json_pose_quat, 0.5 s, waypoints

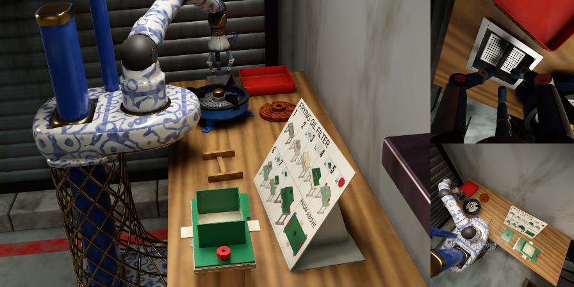R 331 553 104, -1 -1 -100, 9 -100 1, 36, tips 0 -26 147, 22 13 147, -22 13 147. Base. Camera 212 -1577 939, 3 87 -49, 100 -7 -6
{"arm": {"position": [0.331, 0.553, 0.104], "rotation": [0.004, 0.999, 0.044, -0.006], "gripper": 0.036, "thumb": [0.000, -0.026, 0.147], "index": [0.022, 0.013, 0.147], "middle": [-0.022, 0.013, 0.147]}, "base": [0.000, 0.000, 0.000]}

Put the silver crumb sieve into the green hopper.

{"arm": {"position": [0.340, 0.551, 0.039], "rotation": [-0.002, 0.999, 0.044, -0.009], "middle": [-0.023, 0.013, 0.147]}}
